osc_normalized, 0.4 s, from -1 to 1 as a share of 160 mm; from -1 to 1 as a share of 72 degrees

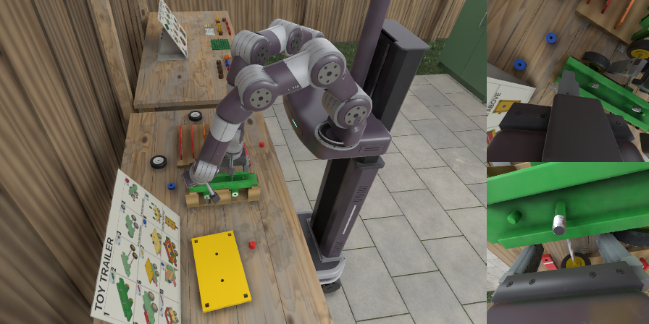R 350 12 820, 0 -18 -98, 100 1 0, 94. L 492 100 879, 20 -54 -82, -94 -35 0, 0. Base. Camera 452 866 1693, -12 -71 -69, -99 14 3

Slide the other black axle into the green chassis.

[0.008, -0.160, -0.021, 0.075, -0.001, 0.001, -1.00, 0.000, 0.000, 0.000, 0.000, 0.000, 0.000, 1.00, 0.000, 0.000, 0.000]
